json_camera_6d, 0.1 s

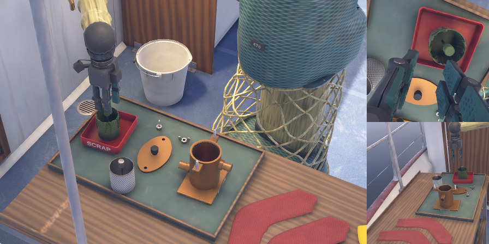R -222 -60 1782, 0 71 71, 41 -64 65, 36. Camera 2259, 1 -70 -71
{"arm": {"position": [-0.222, -0.060, 1.782], "rotation": [-0.914, -0.289, 0.285, 0.406, -0.645, 0.648], "gripper": 0.036}}

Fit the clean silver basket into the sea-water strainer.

{"arm": {"position": [-0.205, -0.021, 1.736], "rotation": [-0.914, -0.290, 0.283, 0.406, -0.645, 0.647], "gripper": 0.036}}
